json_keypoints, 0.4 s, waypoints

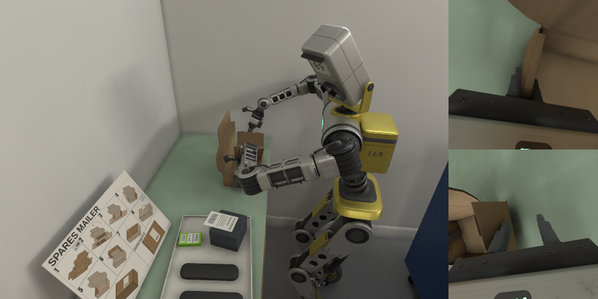R 492 -366 868, 36 32 -88, 6 -95 -32, 50. L 469 -17 800, 34 2 -94, 6 -100 0, 9. Base. Camera 155 1002 1641, 28 -81 -52, -95 -30 -5
{"right": {"points": [449.0, -403.9, 973.4, 489.9, -332.7, 879.2, 493.9, -398.5, 856.9]}, "left": {"points": [428.0, -19.5, 912.7, 470.3, -31.4, 800.1, 468.5, -2.0, 800.1]}, "base": [0.0, 0.0, 0.000]}

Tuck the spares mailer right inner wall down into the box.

{"right": {"points": [446.7, -372.7, 954.7, 485.4, -273.0, 889.9, 488.8, -327.2, 846.2]}, "left": {"points": [427.1, -20.0, 910.2, 470.4, -31.3, 798.0, 468.5, -2.5, 798.1]}}
